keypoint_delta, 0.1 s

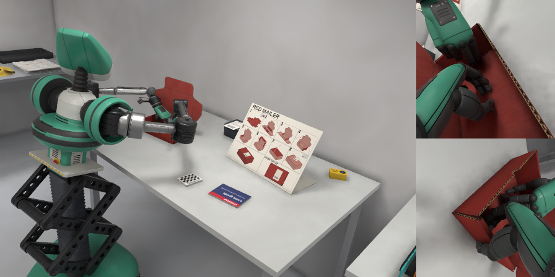R -100 828 1825, 46 87 19, -79 30 53, 25, tips 15 27 124, 23 69 125, 6 65 124, -10 41 60, -21 40 54. L -208 842 1905, -1 100 -1, -78 0 62, 15, tips 16 -33 123, 23 -63 124, 6 -64 124, -10 -40 65, -22 -39 59. Base. Camera 858, 3 42 91, 100 -6 0

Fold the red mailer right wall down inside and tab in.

R504502501480508512519494486t502522493i499488497m500493497r500500500l501500500 L500517501490499504505499492t499505501i501496501m500497501r500500500l500500500 B500500500
